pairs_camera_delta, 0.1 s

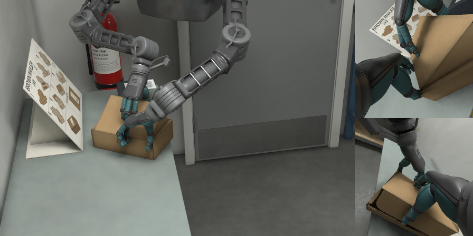R -128 -12 1941, 5 86 51, -41 48 -77, 94, tips 15 -10 124, 21 99 126, 4 99 125, -12 96 121. L -131 84 1867, -9 89 44, 92 25 -30, 62, tips 15 -8 124, 21 -86 126, 4 -85 125, -13 -86 122. Base. Camera 1897, -5 -86 -51

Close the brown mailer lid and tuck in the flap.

R: position x=-1 y=+3 z=+1 rotation rx=+0.6 ry=-0.2 rz=+0.3 grip=-18 thumb thumb_x=+0 thumb_y=+12 thumb_z=+2 index index_x=+0 index_y=-3 index_z=+0 middle middle_x=+0 middle_y=-2 middle_z=+0 ring ring_x=+0 ring_y=-2 ring_z=+0 | L: position x=+20 y=-14 z=-23 rotation rx=-0.2 ry=+0.0 rz=+0.1 grip=-1 thumb thumb_x=+0 thumb_y=+0 thumb_z=+0 index index_x=+1 index_y=+2 index_z=+0 middle middle_x=+0 middle_y=+0 middle_z=+0 ring ring_x=+0 ring_y=+0 ring_z=+0
